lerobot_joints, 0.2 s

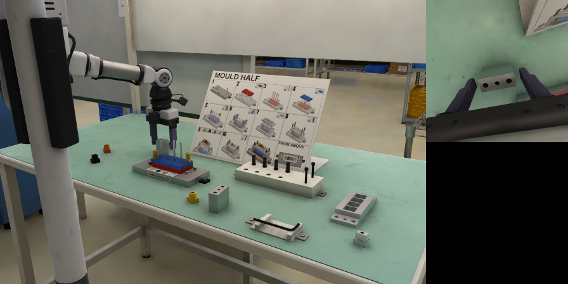R joints -50 92 104 81 86 76 -15, 820 104 42, 0 0 -100, -27 -96 0, 80. Torso joints 662. Base. Camera -283 -599 452, 86 41 -30, 42 -91 -2
{"j1.pos": -49.7, "j2.pos": 92.2, "j3.pos": 104.2, "j4.pos": 81.1, "j5.pos": 85.6, "j6.pos": 76.0, "j7.pos": -15.2, "grip.pos": 73, "t1.pos": 662.4, "forward.pos": 0.0, "left.pos": 0.0, "turn_left.pos": 0.0}

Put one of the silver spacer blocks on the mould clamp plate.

{"j1.pos": -49.7, "j2.pos": 91.9, "j3.pos": 104.5, "j4.pos": 81.1, "j5.pos": 85.8, "j6.pos": 75.7, "j7.pos": -15.2, "grip.pos": 73, "t1.pos": 662.4, "forward.pos": 0.3, "left.pos": -0.1, "turn_left.pos": 0.0}
